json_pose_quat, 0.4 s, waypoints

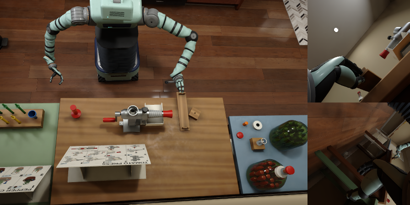R 368 -501 361, 94 -29 -16, 28 96 -7, 56, tips 13 5 105, 17 74 105, 4 74 105. L 697 377 786, 100 -2 1, 1 0 -100, 1, tips 13 -33 103, 18 -47 105, 3 -47 105. Base. Camera 1317 -34 2173, -37 15 -92, 11 99 12
{"right": {"position": [0.368, -0.501, 0.361], "rotation": [0.637, 0.083, 0.757, -0.119], "gripper": 0.056, "thumb": [0.013, 0.005, 0.105], "index": [0.017, 0.074, 0.105], "middle": [0.004, 0.074, 0.105]}, "left": {"position": [0.697, 0.377, 0.786], "rotation": [0.497, -0.492, 0.504, -0.508], "gripper": 0.001, "thumb": [0.013, -0.033, 0.103], "index": [0.018, -0.047, 0.105], "middle": [0.003, -0.047, 0.105]}, "base": [0.000, 0.000, 0.000]}

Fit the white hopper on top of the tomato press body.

{"right": {"thumb": [0.013, 0.004, 0.104], "index": [0.017, 0.073, 0.105]}, "left": {"position": [0.693, 0.377, 0.766], "gripper": 0.000, "thumb": [0.021, -0.074, 0.072], "index": [0.015, -0.016, 0.084], "middle": [0.004, -0.029, 0.095]}}
